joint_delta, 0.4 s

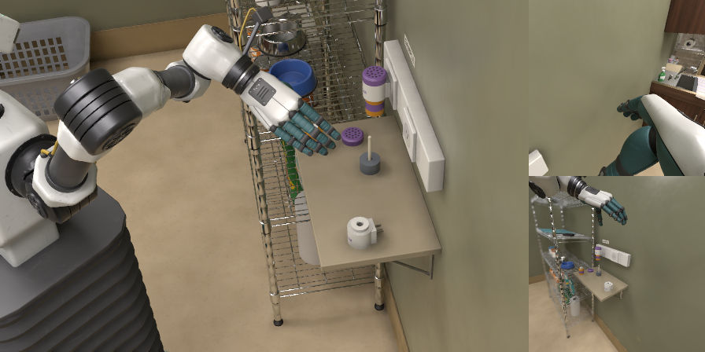R joints 5 145 136 80 -85 168, 393 -442 439, 51 -35 -79, -31 -92 21, 96, tips 15 -12 123, 21 106 124, 4 106 125, -13 107 122, -28 104 102. Torso joints 355. Base. Camera -400 -1264 1457, 44 55 -70, 72 -69 -9

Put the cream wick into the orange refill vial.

R500493499496496498500 B483526563
